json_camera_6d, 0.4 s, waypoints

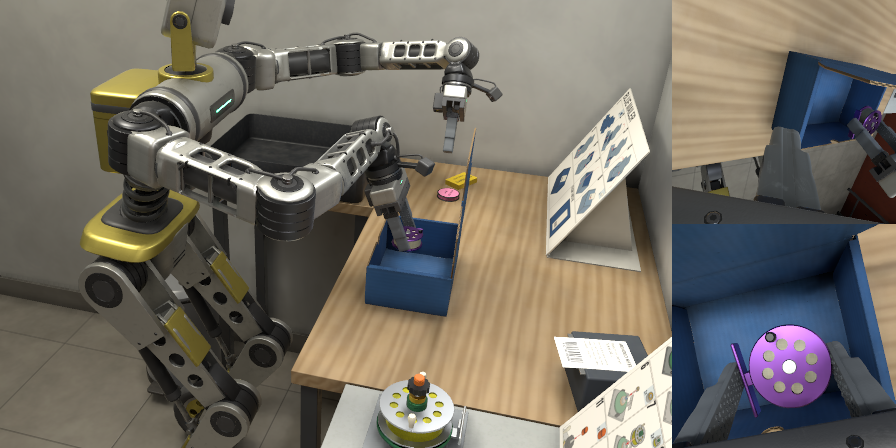R 134 20 1361, 34 87 37, -24 46 -86, 67. L 243 -166 1542, -16 98 -9, -18 -12 -98, 0. Base. Camera 775, 3 -88 -47
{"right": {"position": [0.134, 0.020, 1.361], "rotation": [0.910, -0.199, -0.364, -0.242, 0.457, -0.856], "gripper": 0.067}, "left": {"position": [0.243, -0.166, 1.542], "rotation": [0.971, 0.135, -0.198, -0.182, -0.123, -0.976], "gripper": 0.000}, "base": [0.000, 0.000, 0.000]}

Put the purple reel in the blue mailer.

{"right": {"position": [0.150, -0.007, 1.419], "rotation": [0.909, -0.202, -0.365, -0.240, 0.461, -0.854], "gripper": 0.043}, "left": {"position": [0.243, -0.166, 1.542], "rotation": [0.971, 0.130, -0.201, -0.187, -0.110, -0.976], "gripper": 0.000}, "base": [0.000, 0.000, 0.000]}
